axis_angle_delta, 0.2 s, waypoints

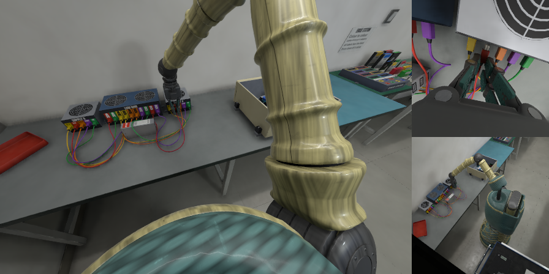R 791 -180 57, -1 0 -100, -14 -99 0, 12. Base. Head -27 46. Camera 122 -37 525, 62 -31 -72, -45 -89 0

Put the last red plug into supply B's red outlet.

position: 0.8 -0.1 0.0; rotation: 0.22 -0.96 0.19 0.1; gripper: 0.0
base: 0.0 0.0 0.0
head: 0.2 0.0
